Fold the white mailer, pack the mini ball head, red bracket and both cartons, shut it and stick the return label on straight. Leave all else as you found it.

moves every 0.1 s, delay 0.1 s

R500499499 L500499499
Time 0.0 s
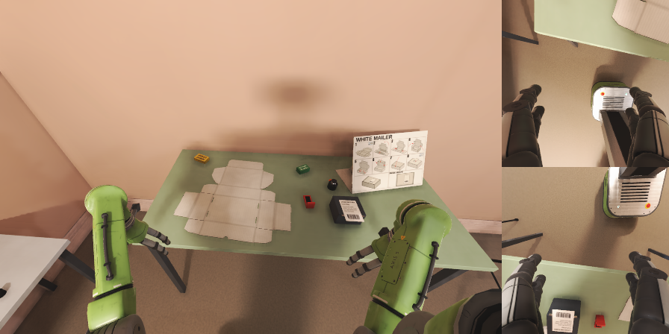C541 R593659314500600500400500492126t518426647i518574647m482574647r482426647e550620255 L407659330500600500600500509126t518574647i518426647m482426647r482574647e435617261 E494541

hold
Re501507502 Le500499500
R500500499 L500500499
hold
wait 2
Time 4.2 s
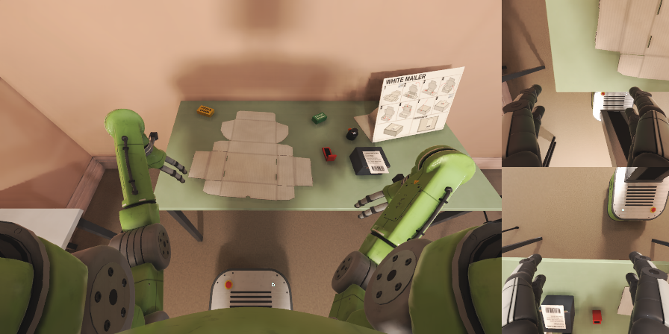C557 R607653307510599496401510491126t518429647i518572647m482572647r482428647e553616254 L418654342501600501600499491126t518571647i518429647m482429647r482571647e439611270 E500557

R553488494489476473500t500511500i500489500m500489500r500511500 L507504508503524498500t500489500i500511500m500511500r500489500
R559479499486474468500t500509499i500490499m500490499r500510499 L507505510504526498500t500491500i500511500m500511500r500489500
R560470503484474465500t500506500i500489500m500489500r500511500 L506504511504526498500t500494500i500511500m500511500r500489500
R557459508483475463500t500505500i500489500m500489500r500511500 L506504510504526499500t500495500i500511500m500511500r500489500
R552450512482477462500t500505500i500488500m500488500r500512500 L507503510505526499500t500495500i500511500m500511500r500489500
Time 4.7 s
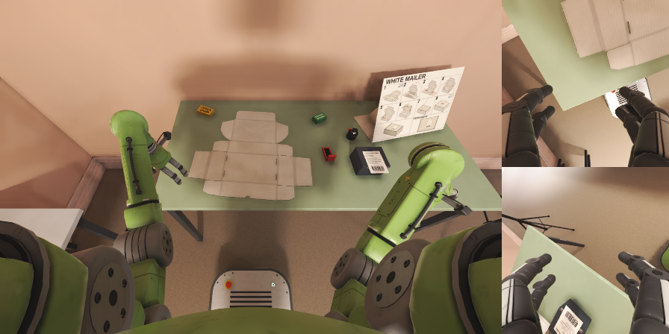C557 R638640306563577489433547443094t518443647i518554647m482554647r482446647e554621257 L421656347505600506585499448094t518557647i518447647m482447647r482553647e438615272 E500557

R542443518482479462500t500506500i500489500m500489500r500511500e499505502 L507504510506527499500t500494500i500511500m500511500r500489500e499513505
R533439523482480462500t500507500i500489500m500489500r500511500 L507504510506527500500t500493500i500511500m500511500r500489500
R521435529482481462500t500508500i500488500m500488500r500512500 L507504509506526500500t500492500i500512500m500512500r500488500
R511431532482483462500t500509500i500495500m500495500r500505500 L506502509506525500500t500491500i500505500m500505500r500495500
R499426531484487459500t500509500i500495500m500495500r500505500 L506503510506526501500t500491500i500505500m500505500r500495500
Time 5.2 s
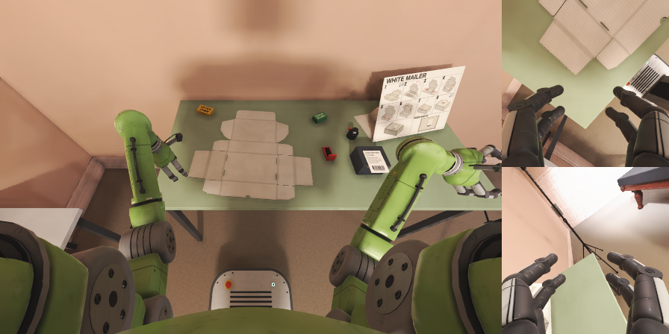C557 R654602321599513502496545411066t518455647i518538647m482538647r482462647e554622259 L426657354511599513547506412067t518545647i518462647m482462647r482538647e438619275 E500557

R487419530487489456500t500509500i500497500m500497500r500503500 L507503510506526501500t500491500i500504500m500504500r500496500
R472419530489491455500t500501500i500498500m500498500r500502500 L507502510506526501500t500495500i500501500m500501500r500499500
R460422533490491455500t500509499i500484497m500484497r500516497 L507502510507525501500t500491499i500516497m500516497r500484497
R447433539489488456500t500502500i500499500m500499500r500501500 L506502509507525502500t500498500i500501500m500501500r500499500
R437444545487486457500t500508499i500491498m500491498r500509498 L506502510508526502500t500493499i500509499m500509499r500491499
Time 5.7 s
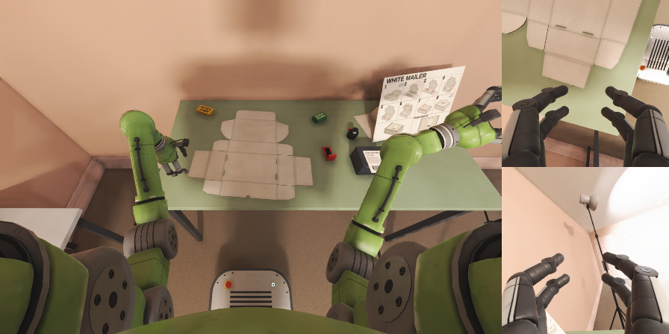C557 R639564337583449521533516407047t518465646i518528646m482528646r482472646e553627262 L429659359515597518507517402047t518534646i518472646m482472646r482528646e438623277 E500557

R427459552484485458500t500501500i500506501m500506501r500494501 L507501510508526503500t500500501i500494501m500494501r500506501
R423473555481485461500 L507501510508525503500t500499500
R437493550480487471500i500506501m500506501r500494501 L506501507506521503500t500502500
R456508542480491480500 L505500506506517502500
R466514538480494484500 L504500505505515502500
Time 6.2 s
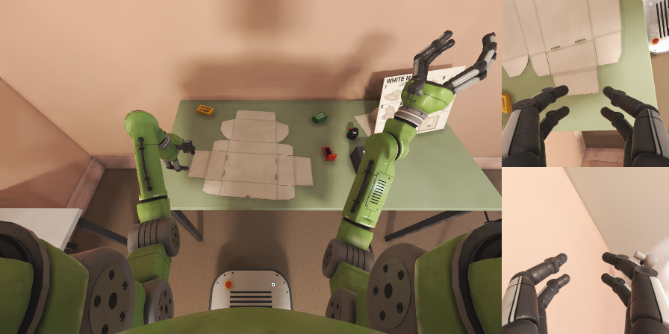C557 R604555367535427559547459422052t518466646i518534646m482534646r482466647e554633265 L433660364519596523464528411052t518534646i518466647m482466647r482534647e438625279 E500557

R479521533478498489500 L504499505505515502500
R496529527476502495500 L504499505505514502500
R506536524475505498500 L503499504505514502500
R507535522477506498500 L503500504505513502500
R504529515481504498500 L503499503504510502500
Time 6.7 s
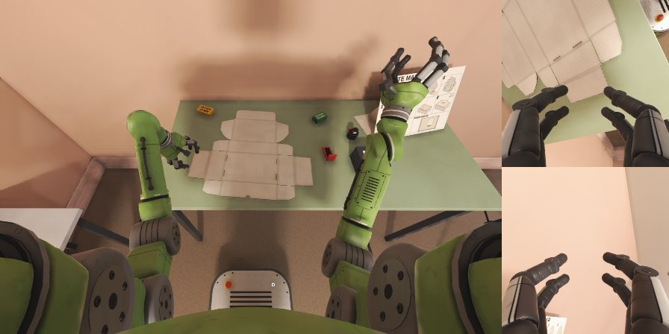C557 R603571381535454581539428442052t518466646i518534646m482534646r482466647e553632265 L435660367521594526442534426053t518535646i518466647m482466647r482534647e438626280 E500557

R503522509486502499500 L502499502503507502500
R502517505489501499500 L501499501502506501500
R502517504489502499500 L501500502502505501500
R502517504489502499500 L502500502502505501500
R502517504489502499500 L502499501502506501500
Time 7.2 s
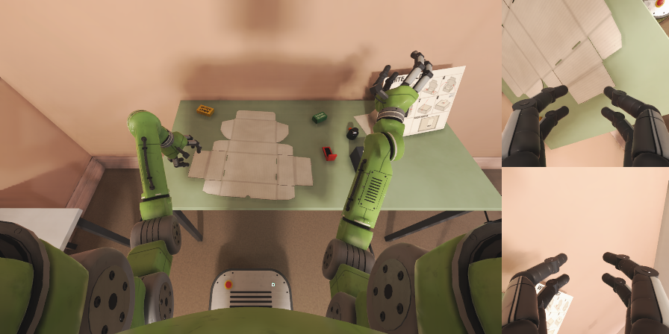C557 R604581385537469588536418456052t518466646i518534646m482534646r482466647e553631264 L436660369522594527434535433053t518535646i518466647m482466647r482534647e438627280 E500557

R502516504490501499500 L501499501502506501500
R501512503493501499500 L501499501502505501500
R501506501 L501499501502504501500
Re491415480 L501499500
Re492415480
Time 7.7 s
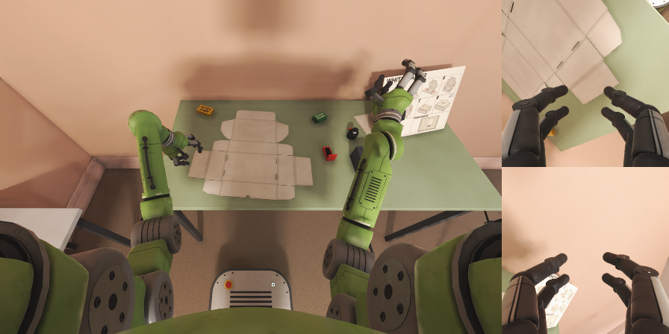C557 R605586386538478590534413464052t518466646i518534646m482534646r482466647e553630264 L436659369522593528429535440053t518535646i518466647m482466647r482534647e438627281 E500557

Re491415480
Re491415480
Re491415480
Re491415480
Re491415480
Re491415480
Re491415480
R499499498 L500499498
hold
R500499498
Re492415480
Re491415480
Re491415480
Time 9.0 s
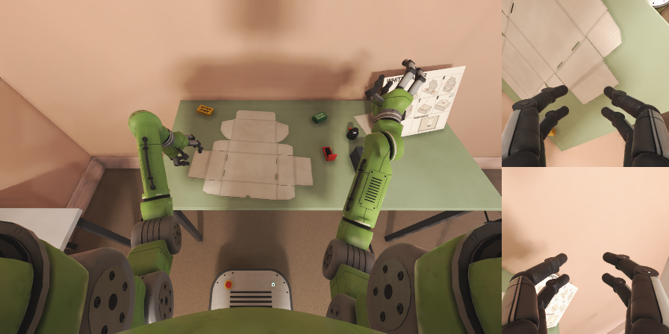C557 R605586386538478590535413464052t518466646i518534646m482534646r482466647e553630264 L436659369522593528429535440053t518535646i518466647m482466647r482534647e438627281 E500557

Re491415480
Re491415480
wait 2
L499498499
R500494499e500495501 L499494499e499494501
R500486499e500487501 L500486499e500486501
R500478498e500480501 L500480499e500480501
R500477498e500478500 L500478499e500479501
R500481498e500480500 L500481498e500481501
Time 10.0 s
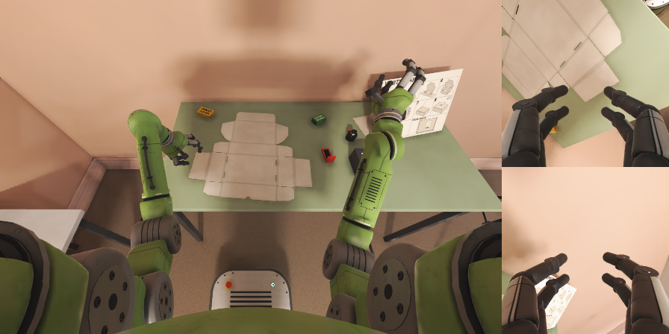C557 R605586386538478590535413464052t518466646i518534646m482534646r482466647e553630264 L436659369522593528429535440053t518535646i518466647m482466647r482534647e438627281 E500557

R499489499e500488500 L500488499e500488501
hold
R500500499
hold
hold
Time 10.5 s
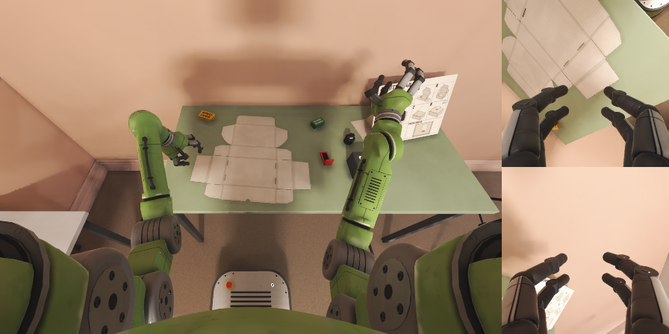C557 R605586386538478590535413464052t518466646i518534646m482534646r482466647e553630264 L436659369522593528429535440053t518535646i518466647m482466647r482534647e438627281 E500557

R499501499499500499500 L500500499500501500500
R493513500496496493500 L501502503502503501500
R487525501493491487500 L502506509503506502500
R485532502491488484500 L503508512504508502500
R481537503489486480500 L504510514505509503500
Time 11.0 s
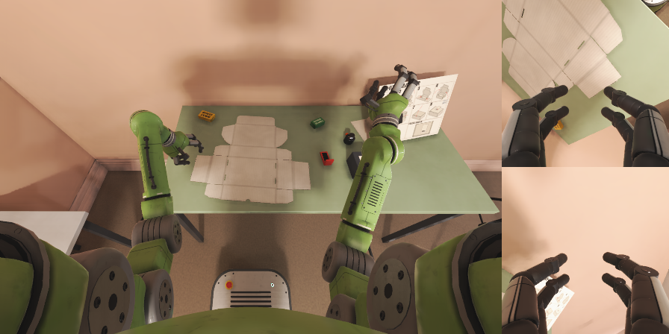C557 R601594387529481594526407473052t518466646i518534646m482534646r482466647e553634262 L437661372523593529424536445053t518535646i518466647m482466647r482534647e438628283 E500557

R477544504487484476500 L505511516506510503500
R474546504486482475500 L505511518507511503500
R474546504486481475500 L504511518507511504500
R474546504486481475500 L504512517507511504500
R474547504486482475500 L504512517507511504500
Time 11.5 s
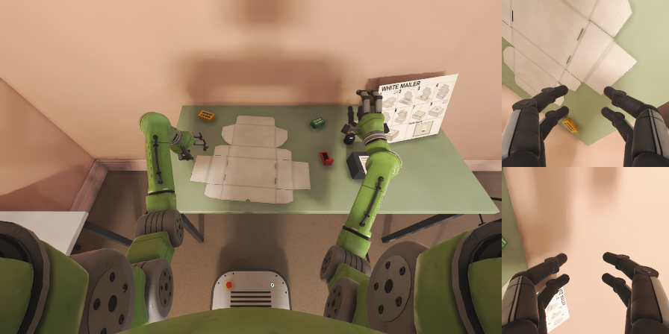C557 R587620390492502600485401501052t518466646i518534646m482534646r482466647e555639262 L440668382524591535413536467053t518535646i518466647m482466647r482534647e438629286 E500557

R474547505485482475500 L504512518507511504500
R474547505485482475500 L504512518506511503500
R474546505485482475500 L504512518506511503500
R474547505485482475500 L504511518507511504500
R474546506485483475500 L504511517507511504500
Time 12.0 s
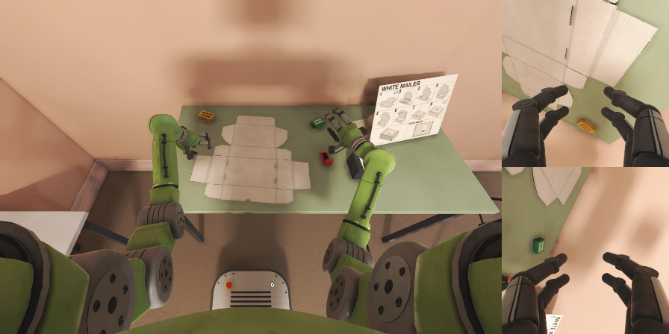C557 R574644392472533590445418512052t518466646i518534646m482534646r482466647e557638269 L442674391526588539407533487053t518535646i518466647m482466647r482534647e438628292 E500557

R474546506485483475500 L504511517507511503500
R473546505485483475500 L504512518507511503500
R472546505485483475500 L504512518507511504500
R472546506485483475500 L504512517507511504500
R474546506486484476500 L504513516506511504500
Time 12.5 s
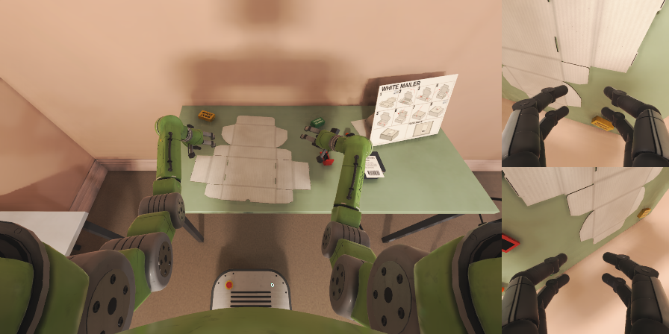C557 R560670395470568567412454507052t518466646i518534646m482534646r482466647e555634281 L444681401529585543404527510053t518535646i518466647m482466647r482534647e438625298 E500557

R479545503489487481500 L503519512505508503500
R485543500492491487500 L502525507504505502500
R493537497496496494500 L501529500
R498529496 L500526497501501500500
R500521497 L500521497
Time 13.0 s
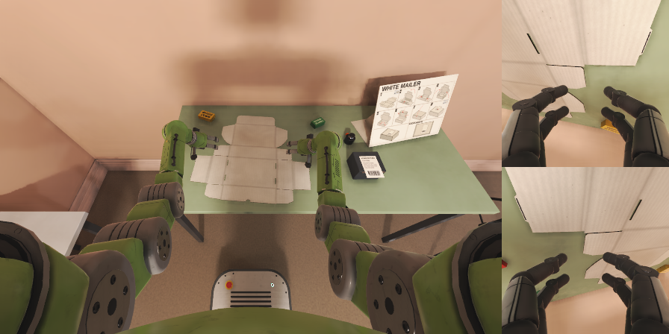C557 R552694396478584550403477496052t518466646i518534646m482534646r482466647e552632288 L446694406531584545405523522053t518535646i518466647m482466647r482534647e437622303 E500557

R500514498 L500514498
R500506499 L500507498
hold
Rt500498501 L501504498
hold
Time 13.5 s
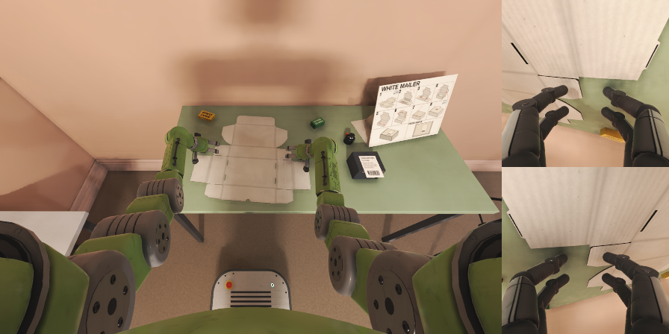C557 R552697397479583551403477496051t518467646i518534646m482534646r482466647e552632290 L445698407530583546405522523051t518533646i518466647m482466647r482534647e437621306 E500557

hold
R499502491499500500500 L501502489t501503501
R498501483t501497501 L500501479498499499500
R498500475498499501500 L498501468497498499500t501503501
R498500471496498501500 L498501463496498499500
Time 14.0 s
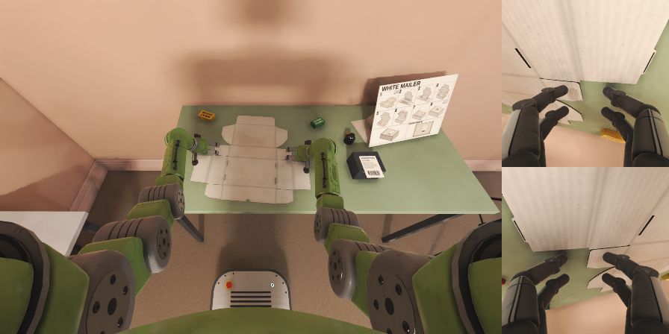C557 R552697392479584550402478496052t518466647i518534646m482534646r482466647e551634283 L445697401530584545405522521052t518534646i518466647m482466647r482534647e438628296 E500557

R498501470496498501500 L499501461496498500500
R498501471496498501500 L499502462496498500500
R498501472496498501500 L498502463496498499500t500502501
R499501472495498501500 L498502463495498499500
R499501471495497501500 L498502463495498499500
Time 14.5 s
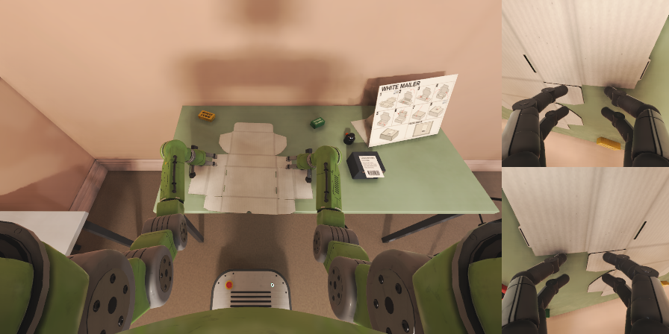C557 R550697378477587544403477494053t519465647i518534646m482534646r482466647e550638274 L444697383528587541404523517053t518535647i518466647m482466647r482534647e440636280 E500557

R498501471496497501500 L498502463495498499500
R498501471496498501500 L499502462495498500500
R498501472496498501500 L499502462495498500500
R498501471496498501500 L498502462495498499500t501501500
R498501473496498501500 L498502465496498499500
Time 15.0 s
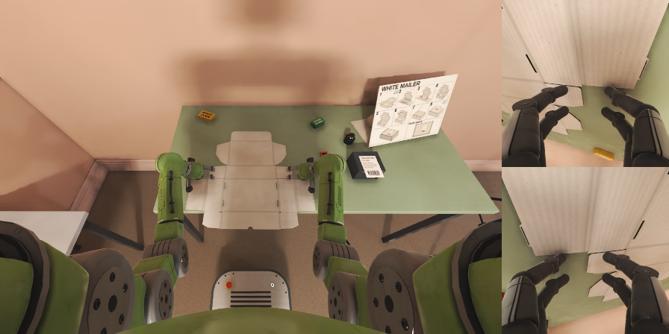C557 R549697364475590537403476491053t519465647i518534646m482534646r482466647e549640264 L443697365526590536404524511053t518535647i518466647m482466647r482534647e442640265 E500557

R499501482t500499500 L499502477497498500500
Lt501501499
R500501498499500500500
L500501499499500499500
Rt500499500 Lt500501500
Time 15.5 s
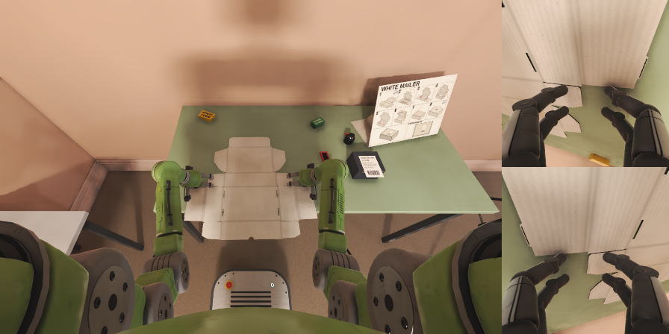C557 R549698358474591533403476490053t518465647i518534646m482534646r482466647e548641262 L442698358525591533403524509053t519535646i518466647m482466647r482534647e442641262 E500557

R500500499t500499500
hold
R500500502 L501500500t499501501 B498500500
R500500505 L501500504 B495500500
R500500507500500501500 L501500507 B492501500
R500500509 L501501510t500500501 B489501500
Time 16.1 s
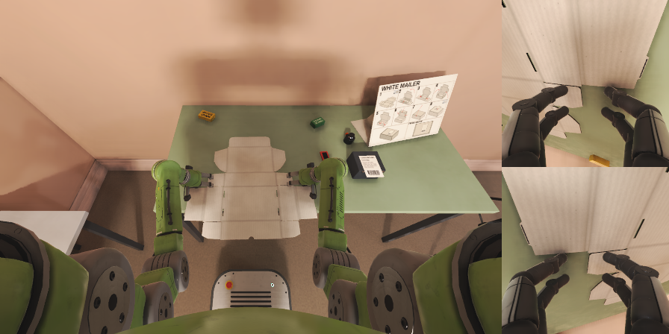C557 R549698359474591533403476490052t518466646i518534646m482534646r482466647e549640263 L442698359526591533403524509053t518535646i518466647m482466647r482534647e442641262 E500557

R500500512 L500501512 B487501499
R500500512 L500501512 B486501499
R501500512 L501501512 B487501500
R500500511 L501501511 B488500500
R500500509 L500501508t501501500 B490500500
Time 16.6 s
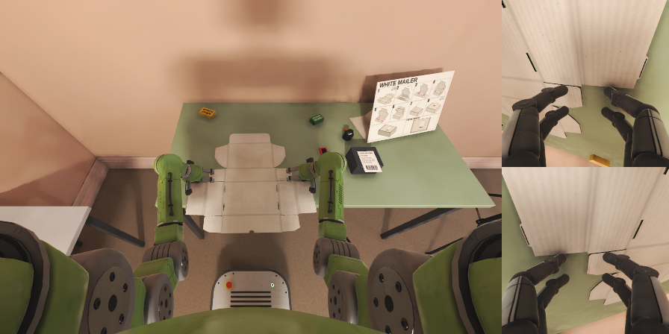C557 R550698367474591533404475490053t518465646i518534646m482534646r482466647e550639271 L443698366526591533403524509052t518534647i518466647m482466647r482534647e441639270 E500557

R500500506 L501501505 B493501500
R500500502 L501501502
Rt500500501
Lt500502500
hold
